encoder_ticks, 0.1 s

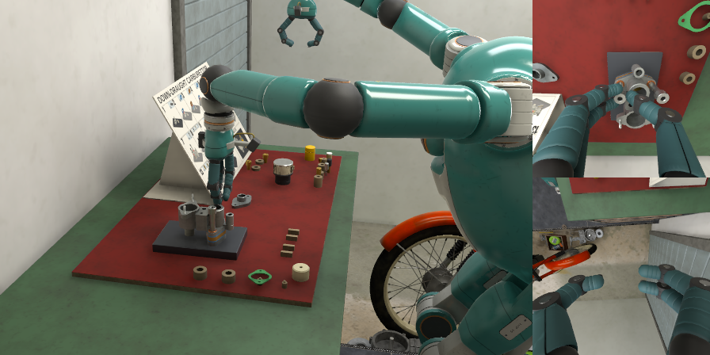R joints 111 85 -60 57 90 -112 -2, 541 -525 297, 1 0 -100, 100 1 1, 42, tips 0 -30 129, 12 29 130, -12 29 130. L joints 110 60 -80 80 -83 86 133, 598 216 114, 1 1 -100, 2 100 1, 6, tips 0 15 147, 12 -6 145, -12 -10 146. Torso joints 394. Base. Camera 303 1259 610, 17 -91 -39, -98 -19 2
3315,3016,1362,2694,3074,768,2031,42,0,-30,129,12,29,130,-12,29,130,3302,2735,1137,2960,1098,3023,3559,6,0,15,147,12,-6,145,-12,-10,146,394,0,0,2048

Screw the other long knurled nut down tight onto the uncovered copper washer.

3315,3016,1362,2693,3073,769,2029,42,0,-30,129,12,29,130,-12,29,130,3295,2738,1146,2969,1098,3023,3423,0,0,-17,129,12,12,136,-12,9,137,394,0,0,2048
